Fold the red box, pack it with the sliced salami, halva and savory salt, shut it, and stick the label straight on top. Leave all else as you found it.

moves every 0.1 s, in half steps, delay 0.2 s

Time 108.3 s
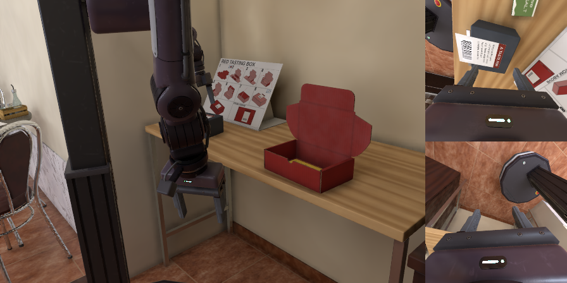C520 R491598412509596525405500531072e489460367 L487590624522597485556500583079e412483614

L442526580500494500500
L443538576500496500500
L445544571
L445548569
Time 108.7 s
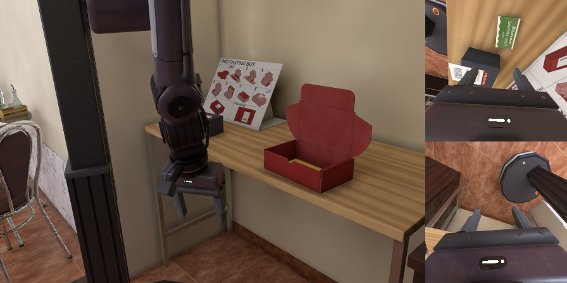C520 R491598412509596525405500531072e489460367 L475596642522596486552500585079e412484614

L462534546
L485512517
hold
L497498497
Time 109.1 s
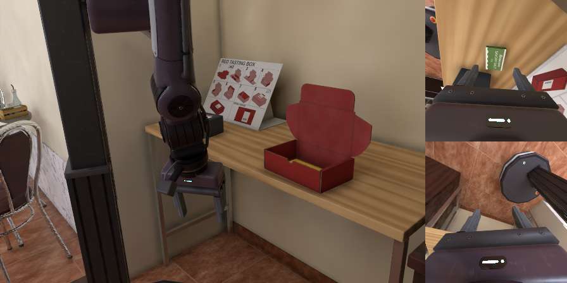C520 R491598412509596525405500531072e489460367 L467603652523596486552500586079e417490614

hold
L500516498
L502542499
L505556495500502500500
